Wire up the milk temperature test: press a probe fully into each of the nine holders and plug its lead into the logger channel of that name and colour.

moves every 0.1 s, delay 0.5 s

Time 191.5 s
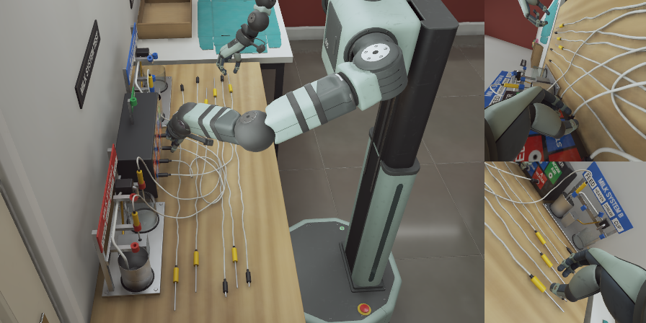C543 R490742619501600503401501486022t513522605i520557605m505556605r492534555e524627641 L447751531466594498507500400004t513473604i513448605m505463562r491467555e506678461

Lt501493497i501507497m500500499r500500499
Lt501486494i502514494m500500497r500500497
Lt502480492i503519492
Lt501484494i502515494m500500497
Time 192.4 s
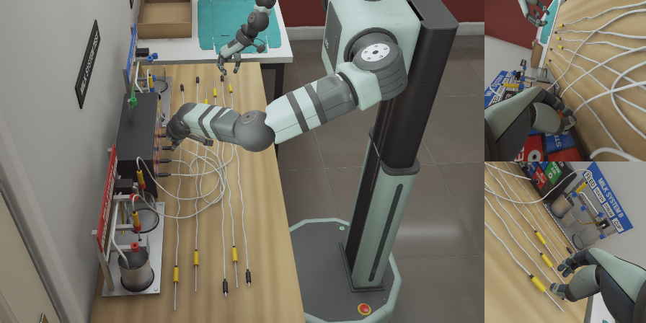C543 R490742619501600503401501486022t513522605i520557605m505556605r492534555e524627641 L447751531466594498507500400000t513467604i514455605m505463560r491466553e506678461

Lm500500498r500499498
hold
hold
Lm500499499r500502500
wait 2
Lr500501501
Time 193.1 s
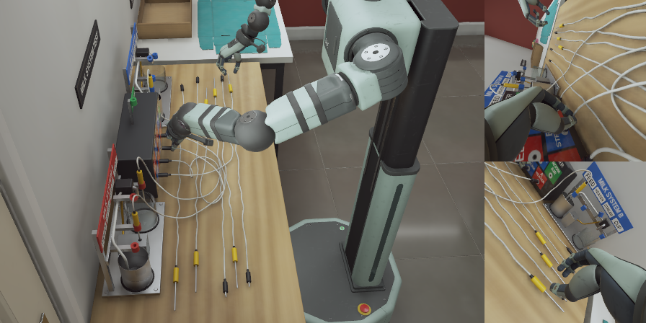C543 R490742619501600503401501486022t513522605i520557605m505556605r492534555e524627641 L447751531466594498507500400000t513467604i514454605m505463555r491466549e506678461

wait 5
L499499499
L496498499
L493497498
L490497497
L488498497
L488499496
L490499496
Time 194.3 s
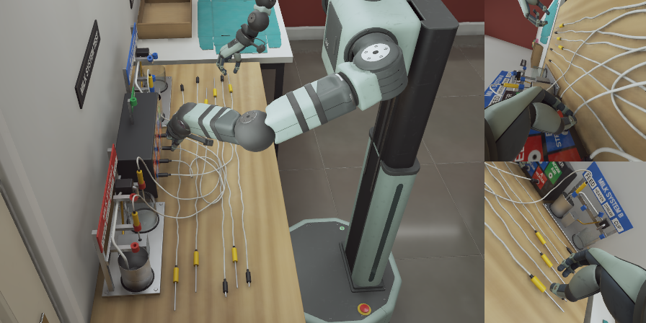C543 R490742619501600503401501486022t513522605i520557605m505556605r492534555e524627641 L447751531466594498507500400000t513467604i514454605m505462553r491468550e506678462

L490499496t498491497
L489499496
hold
hold
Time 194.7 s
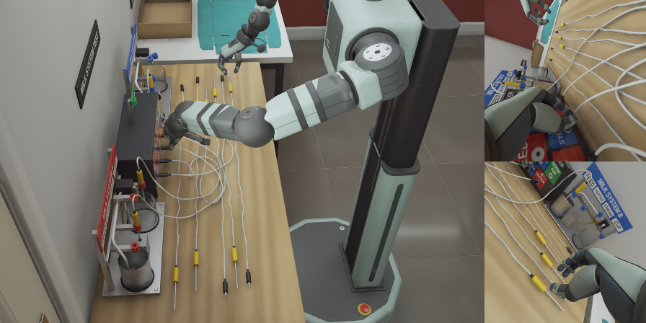C543 R490742619501600503401501486022t513522605i520557605m505556605r492534555e524627640 L445751531467594498506500400000t515467604i514455605m505462553r491468550e505677464

L496499496t496502500i499495501m500501506r501499504
L502499496t495507500i498491500
L504498497t495512500i498486500r500499504
L506496498500499501500t496512500i498487500r500499503
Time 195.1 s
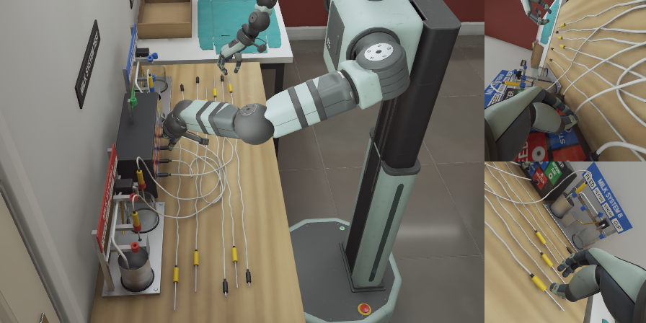C543 R490742619501600503401501486022t513522605i520557605m505556605r492534555e524627640 L445751531467595498505500400000t516468604i514455605m505462553r491468550e505677465

L510489500500495500500t500506500i499491500m500500502e503502491
L513480500500491500500t501501500i500499500
L516473497500486500500t501498500i500503500m500500502
L518470492500483500500t501498500i500504500m500500502
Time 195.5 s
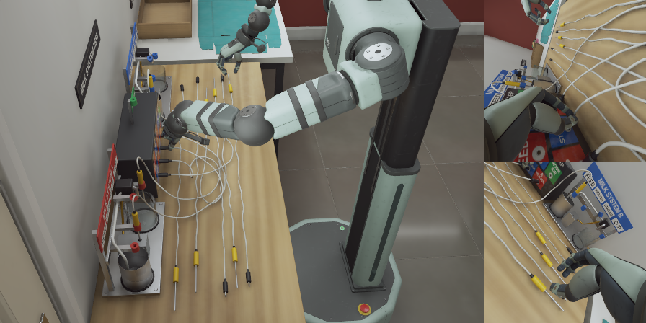C543 R490742619501600503401501486022t513522605i520557605m505556605r492534555e523627640 L445751531467594498506500400000t514469604i514452605m505463558r492467552e505677463

L521471480500481500500i500503500
L521474468501482500500e514495466
L522478459501483500500e517494464
L523481455500483499500e518491465
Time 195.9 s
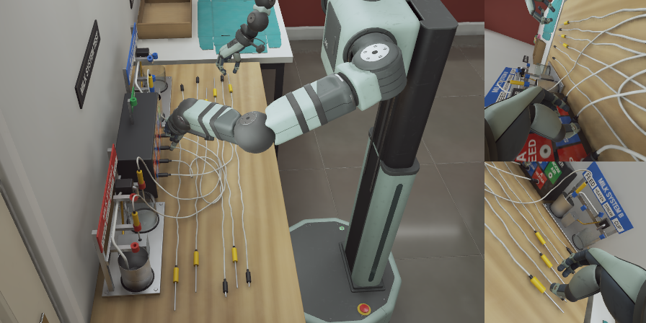C543 R489742619501600503401501486022t513522605i520557605m505556605r492534555e524627641 L448746531466594495513500401015t512479604i512440605m506463560r492466555e507677458

L522481455500483499500e519490468
L522481456500484500500e520488471
L522481456500484500500e521487472
L522482455500484499500e522487474
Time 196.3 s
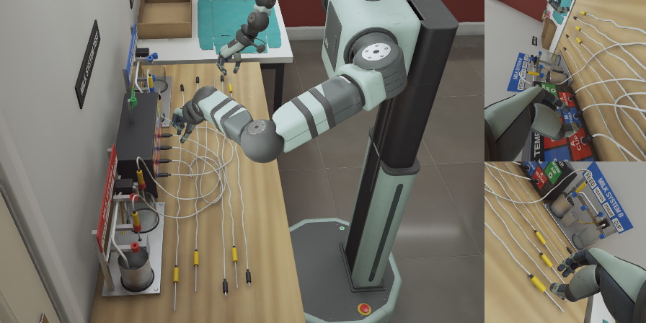C543 R490742619501600503401501486022t513522605i520557605m505556605r492534555e524627641 L456734523468594487539500408012t512478604i512443605m506463562r492466555e511674446

L522485454500483499500
L522489453500482500500
L521497453500483500500
L520505452499483499500
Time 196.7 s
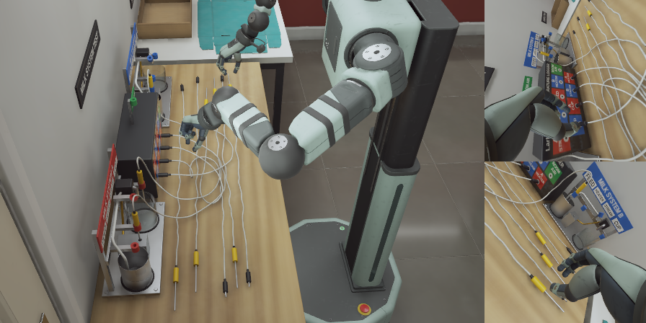C543 R490742619501600503401501486022t513522605i520557605m505556605r492534555e524627641 L466726503472594480561501421011t512478604i512444605m506463562r492466555e520669430

L520511452499482499500
L520513453500482500500
L520514453500483500500e540499484
L520515452500483500500
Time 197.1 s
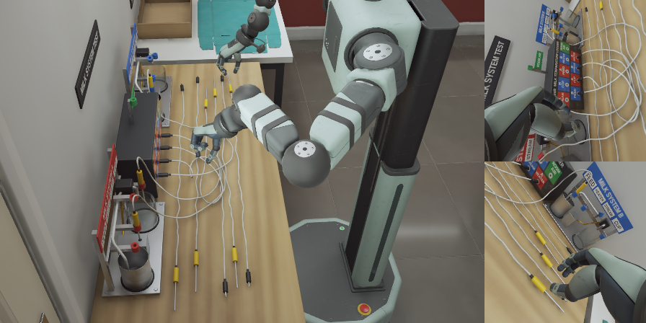C543 R490742619501600503401501486022t513522605i520557605m505556605r492534555e524627641 L475719483478594474579501439011t512478604i512444605m506463562r492466555e530663419

L520515452500483500500
L520515452500483500500
L520517454499484500500
L520519457499486500500
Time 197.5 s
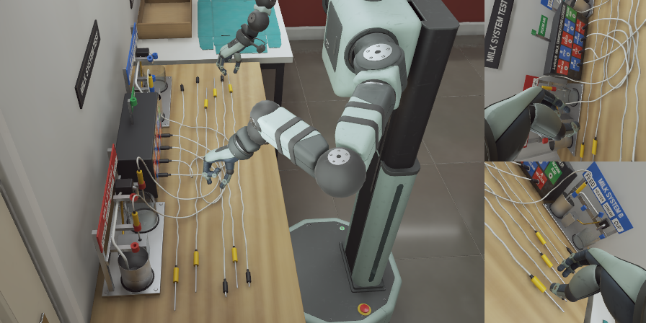C543 R490742619501600503401501486022t513522605i520557605m505556605r492534555e524627641 L484723463486594469592501461011t512477604i512444605m506463562r492466555e545660410

L518520462500489501500
L515519470500493501500
L511514479500496500500
L507509487500497500500
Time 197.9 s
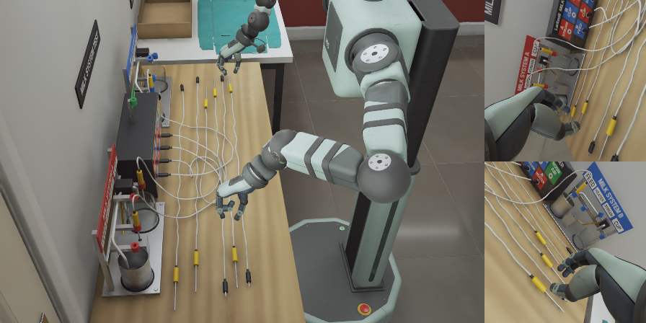C543 R490742619501600503401501486022t513522605i520557605m505556605r492534555e524627641 L493730442495594467599500486011t512477604i512444605m506463562r492466555e563657405

L504505494
L503502498
hold
hold
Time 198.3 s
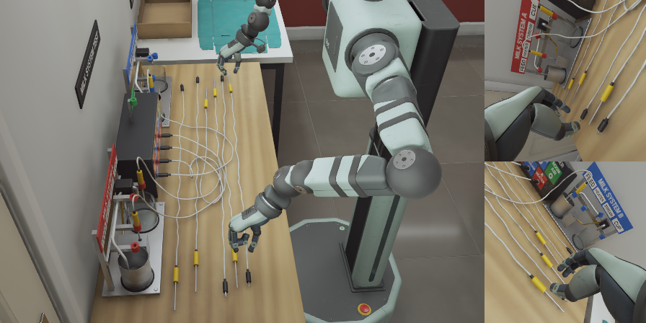C543 R490742619501600503401501486022t513522605i520557605m505556605r492534555e524627641 L501738425500594466600501503011t512477604i512444605m506463562r492466555e573654404

hold
hold
hold
L500500502
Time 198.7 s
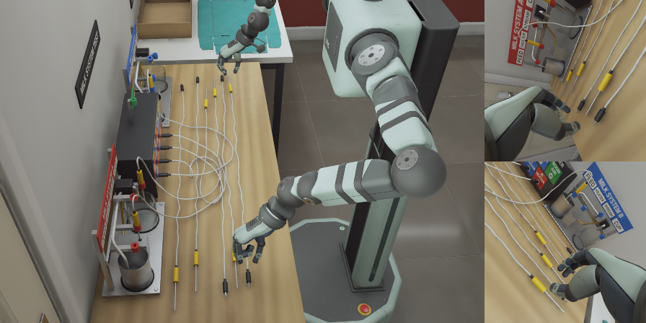C543 R490742619501600503401501486022t513522605i520557605m505556605r492534555e524627641 L502741422502594466600500506011t512477604i512444605m506463562r492466555e575654404

hold
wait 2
R501512499 L501512502
R501526498 L501526503
R501534497 L501534504
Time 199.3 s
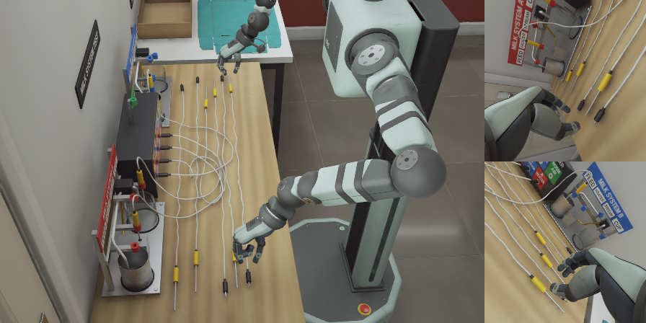C543 R490742619501600503401501486022t513522605i520557605m505556605r492534555e524627641 L502741422501594466600500505011t512477604i512444605m506463562r492466555e575654404

R501534497 L501533504
R501526498 L501526503
R501515499 L502516502
R502507500 L502507501500500501500
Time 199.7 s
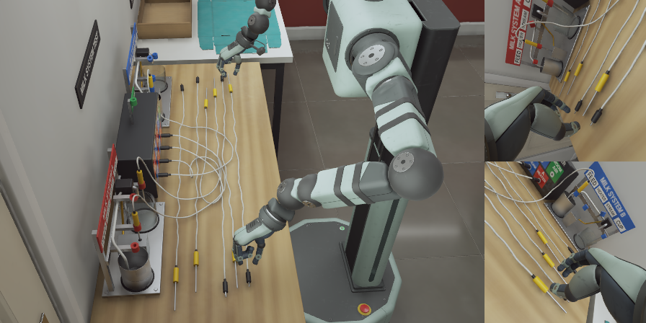C543 R490745619501600503401501486022t513522605i520557605m505556605r492534555e523629641 L502745423501594466600500506011t512477604i512444605m506463562r492466555e573655404

hold
Ri499499500
hold
Rt500502500i499498500m500499500 Lt501500500i500501500
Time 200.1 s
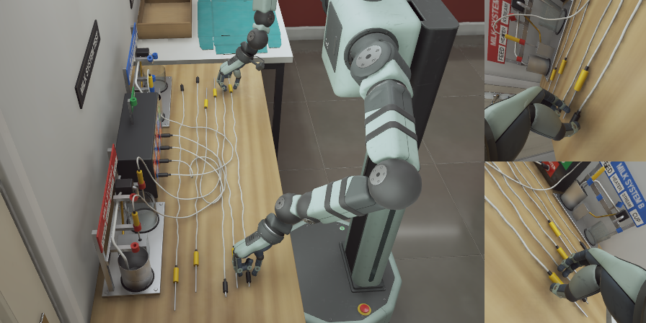C543 R490758618501600503401502487022t513522605i520557605m505556605r492534555e520643642 L502758424502594466600500505011t512477604i512444605m506463562r492466555e567662405

Rt500506500i500495500m500495500 L500500499t501497500i501505500
hold
Rt500506500i500494500m500495500 Lt501496500i501505500
Rt500506500i500494500m500495500 L501500500t500496500i500505500
Rt500506500i500494500m500495500 Lt500496500i500505500
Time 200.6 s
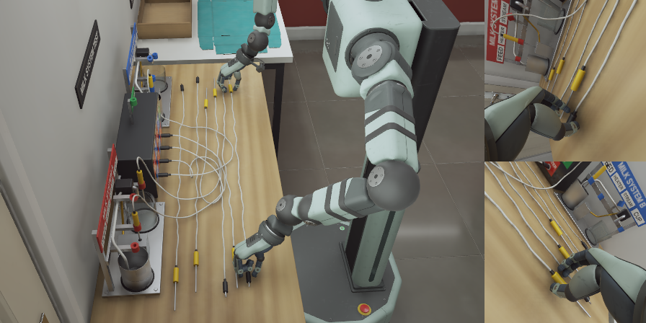C543 R490759617501600503401501487021t513522605i520556605m505556605r492534555e519645642 L502759424501594466600501505011t512477604i512444605m506463562r492466555e566663406

Rt500502499i500493499m500497500 Lt500496500i500505500
Rt500507498i499497499m500498499 Lt501496500i501506500
Rt501515495i498494497m500495497r500500498 Lt501497499i501505498
Rt502522492i498492497m500493496 Lt501490496i502511495m500500498r500500498
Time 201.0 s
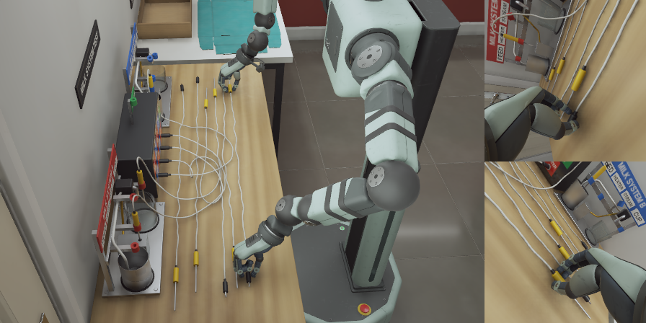C543 R490759617501600503401501487012t513527605i520552606m505551605r492534555e519645642 L502758424501594466600501506006t512475604i513448605m506463562r492466555e566663406

Rt502523491i498491496m500492496r500500497 Lt502483493i503518491m500500497
Rm499492496 Lt502481493i503518492r500500497
Rm499491496r500500498 Lm500500497
Rr500500498 Lt505483494m500500497r500500498
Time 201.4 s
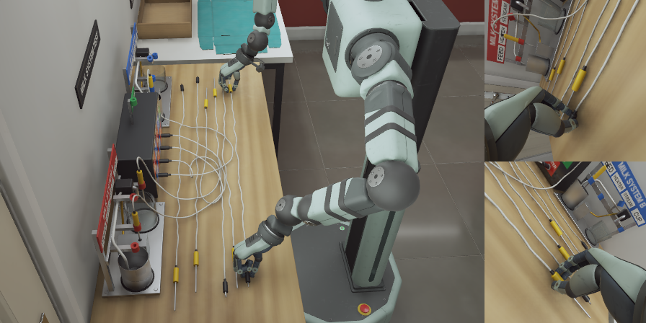C543 R490759617501600503401501487010t513527605i520549606m505549605r492534555e519645642 L502758424501594466600501505002t512472605i513451606m506463562r492466555e566663406

Ri499490497r500500498 Lt507484494r500500498
Lt508484494m500500497r500500498
Rr500500498
Lt509483493i498516492m500500498r500500498
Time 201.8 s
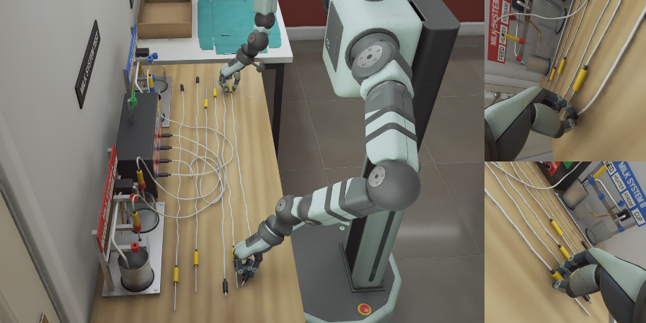C543 R490759617501600503401501487007t512529605i519549605m505549605r492534552e519645642 L502758424501594466600501506000t510470603i520455605m506463560r492466553e566663406

Lt509483493m500500498r500500498
Rt503521492r500501498 Li499517492m500500498r500502499
Li502516493
Lt505481493
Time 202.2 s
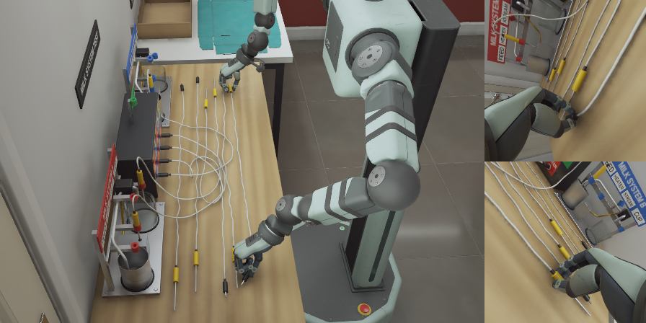C543 R490759618501600503401501487007t512529605i520549605m505549605r492534550e519645642 L502758424501594466600501506000t509470603i519454605m506463556r492466550e566663406

Li502515493
Rr500501499 Lt502481492
Lt504482493i494513494
hold
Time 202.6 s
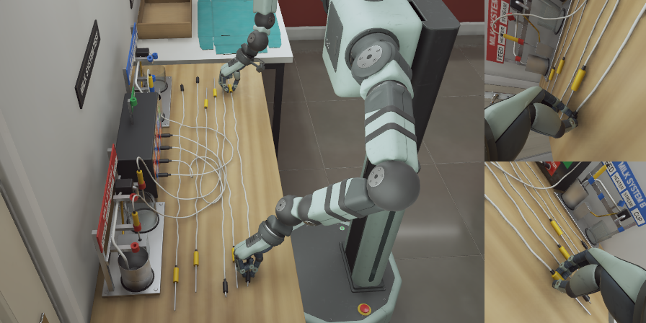C543 R490759618501600503401501487007t512529605i520548605m506549605r492534548e519645642 L502758424501594466600501505001t513472604i514453605m506463554r492467549e566663406

hold
hold
hold
hold
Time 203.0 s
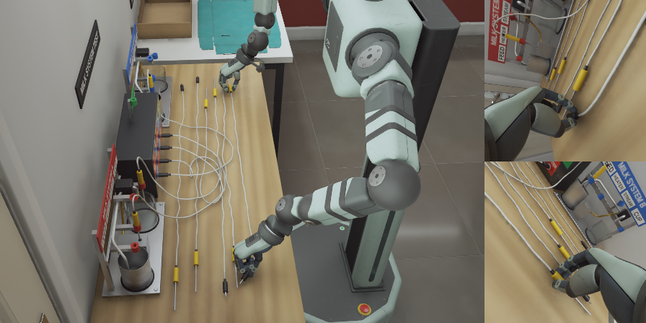C543 R490759618501600503401501487007t513529605i520548606m506549605r492535547e519645642 L502758424501594466600502506000t511469603i524456604m506463553r492468549e566663406

hold
Rt503519493i498492497
Rm499492496
hold
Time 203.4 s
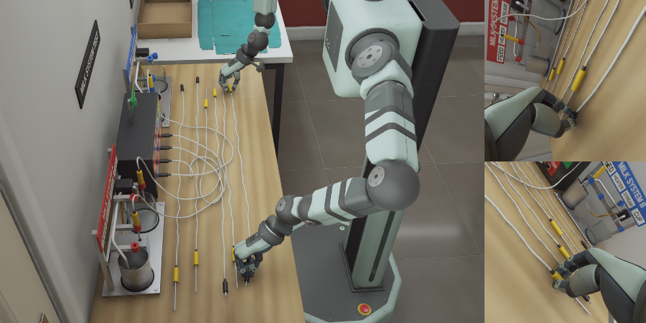C543 R490759618501600503401501487007t513529605i520548606m506549605r492536546e519645642 L502758424501594466600501505000t511470603i514452605m506463553r492468549e566663406

hold
R500487499498502501500t503518493 L500488501500502500500
R498472497495503502500e514477508 L498475503500504500500
R497458495493504504500e519468508 L496462506500507500500
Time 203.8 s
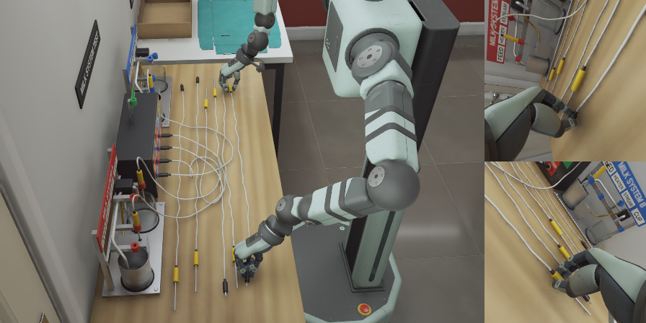C543 R490759618501600503401501487007t513529605i520549606m506549605r492536546e519645642 L502758424501594466600501505000t511470603i514452605m506463553r492468549e566663406

R496452494492506505500e520464505 L495456510500509500500
R491451493491508508500 L493458519500512500500
R486456492490509510500 L491466528500514500500
R483462493490510512500 L488476535500516500500
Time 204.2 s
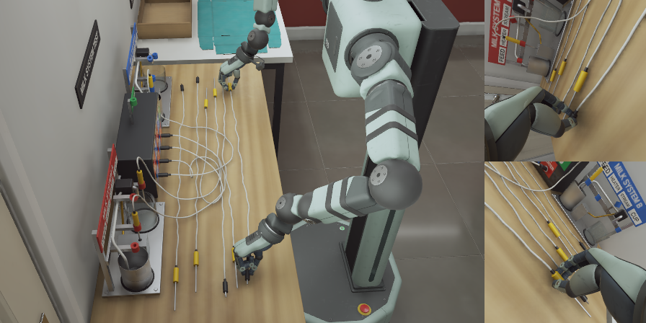C543 R489755617500600501401500488007t513529605i520549606m505549605r492536546e520643642 L502755424500594466600501503000t512470604i514452605m506463553r492468549e567662405

R482468494490510513500 L488483539500517500500
R482470493490510513500 L488486541500517500500
R482470493491511513500 L489486541500517500500
R482471493491510513500 L490487540500517500500e476511504
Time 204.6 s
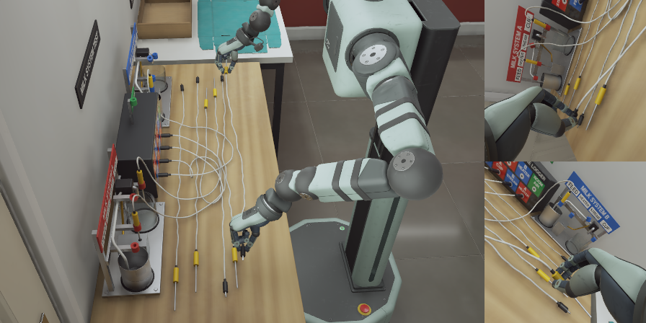C543 R485735614490599489401489499007t513529605i520549606m505549605r492536546e529629645 L499738431495594466599501488000t514470604i514452605m506463553r492468549e573655404

R482472493490510512500 L489487539500517500500
R484477493487509511500 L489488540501517499500
R485482493486508510500 L488486540501517500500
R487486495485507508500 L489487540500517500500
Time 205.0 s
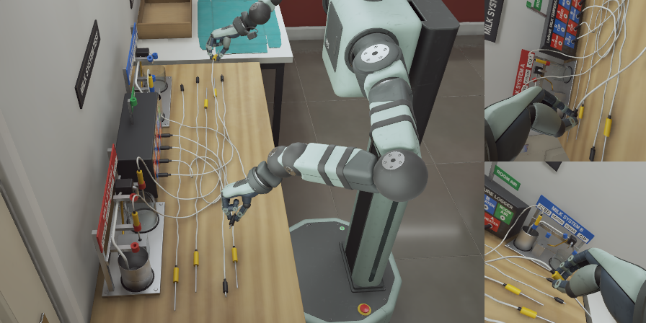C543 R476721610469592478405472517007t513529605i520549606m505549605r492536546e535626647 L493731448487594468593501464000t514470604i514452605m506463553r492468549e567656405

R488489494484506507500 L489488540500517500500
R489490493483506507500 L488490542500517500500
R489491494483506507500 L487493544500516500500e462509520
R488491494483505507500 L486497544500516500500
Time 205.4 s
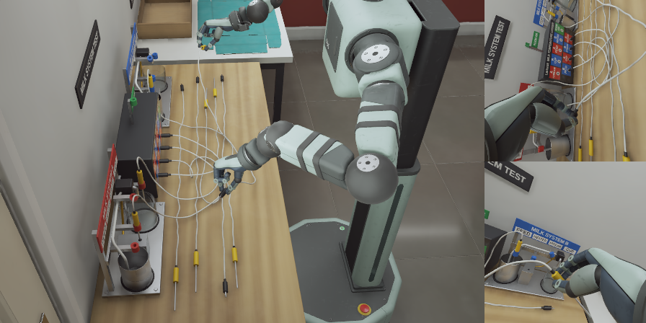C543 R468710607450581469415462536007t513529605i520549606m505549605r492536546e539630651 L488725465480594473581500441000t514470604i514452605m506463553r492468549e556660407

R488490494483505507500 L486500545500516500500
R488490493483506506500 L485501544501515501500
R489490492483506506500 L485502545501514501500e469509531
R489490491484505507500 L485502545500515500500e470509532
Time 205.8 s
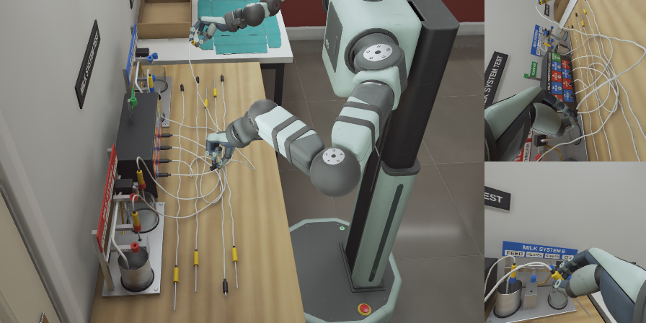C543 R462705604439566456423464553007t513529605i520549606m505549605r492536546e542640654 L482721483473594478563500423000t514470604i514452605m506463553r492468549e541662412

R488490492484505507500 L485502544500515500500e472506534
R488490492483506507500 L485503544500514501500e474503536
R488491491483506507500e481518488 L484506543500514501500e477504537
R484493490483506507500e484524488 L482513539501513500500e481508537
